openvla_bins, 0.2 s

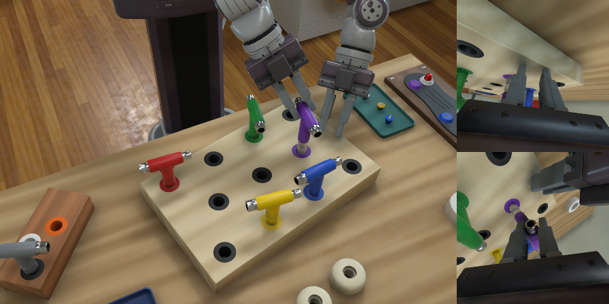R 132 -81 789, 53 76 38, 85 -49 -19, 21. L 202 -48 859, -24 94 23, 91 30 -27, 24. Camera 690, -1 -65 -76

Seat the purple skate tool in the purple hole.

128 128 129 128 128 128 1 128 128 128 128 128 128 65
